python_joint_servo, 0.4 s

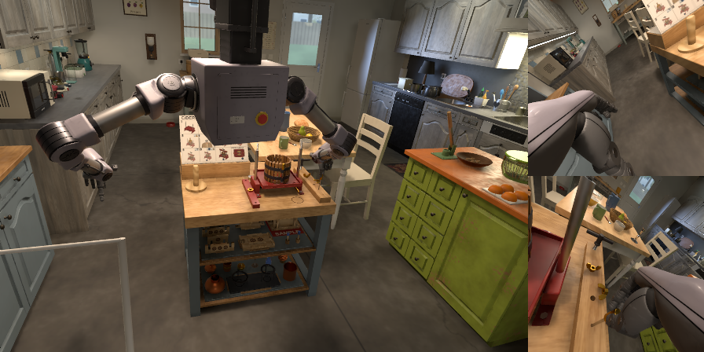R joints -22 50 78 21 -31 53, 331 -671 877, 0 0 -100, 77 -64 0, 7, tips 15 36 124, 21 55 124, 5 60 125, -11 40 63, -27 38 56. L joints -48 67 111 12 -24 56, 331 483 951, 0 0 -100, -100 0 0, 96, tips 15 12 123, 26 -105 124, 5 -106 125, -16 -106 122, -40 -102 103. Torso joints 604. Base. Camera -1023 405 1653, 80 -41 -43, -43 -90 7
right.servo_j([-0.389, 0.876, 1.353, 0.369, -0.543, 0.931])
right.gripper.move(0.007)
right.move_thumb(0.015, 0.036, 0.124)
right.move_index(0.021, 0.055, 0.124)
right.move_middle(0.005, 0.060, 0.125)
right.move_ring(-0.011, 0.040, 0.063)
right.move_little(-0.027, 0.038, 0.056)
left.servo_j([-0.838, 1.173, 1.942, 0.203, -0.412, 0.985])
left.gripper.move(0.096)
left.move_thumb(0.015, 0.012, 0.123)
left.move_index(0.026, -0.105, 0.124)
left.move_middle(0.005, -0.106, 0.125)
left.move_ring(-0.016, -0.106, 0.122)
left.move_little(-0.040, -0.102, 0.103)
torso.move(0.604)
base.move(0.000, 0.000, 0.000)

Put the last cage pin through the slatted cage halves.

right.servo_j([-0.565, 1.085, 1.541, 0.321, -0.594, 1.223])
right.gripper.move(0.000)
right.move_thumb(0.015, 0.048, 0.120)
right.move_index(0.021, 0.051, 0.123)
right.move_middle(0.005, 0.051, 0.122)
right.move_ring(-0.011, 0.041, 0.059)
right.move_little(-0.027, 0.038, 0.053)
left.servo_j([-0.837, 1.173, 1.942, 0.204, -0.412, 0.983])
